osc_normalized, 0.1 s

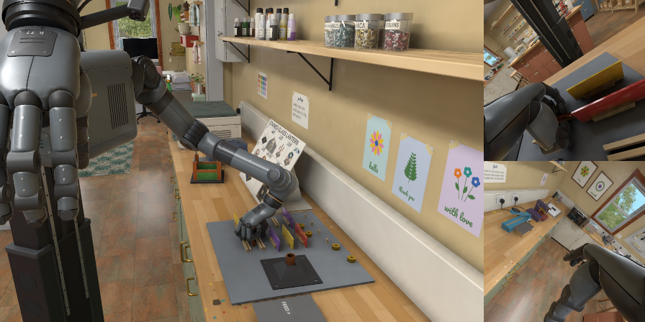R 478 -500 530, -1 0 -100, 50 -87 -1, 96, tips 17 -13 122, 29 106 123, 6 107 125, -18 107 121. L 405 296 7, -1 0 -100, 71 70 -1, 7, tips 17 -30 107, 25 -63 109, 6 -44 75, -13 -40 67. Base. Camera 740 -762 660, -31 89 -32, 94 33 0

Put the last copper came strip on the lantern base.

[0.000, 0.000, 0.000, 0.000, 0.000, 0.000, -1.00, 0.000, 0.000, 0.000, 0.000, 0.000, 0.000, 0.000, 0.000, 0.000, 0.000, 0.000, 0.000, 0.000, 0.000, 0.000, 0.000, 0.000, 0.000, 0.91, 0.000, -0.014, 0.001, 0.001, 0.021, 0.004, 0.000, 0.000, 0.000, 0.000, 0.000, 0.000, 0.000, 0.000, 0.000]
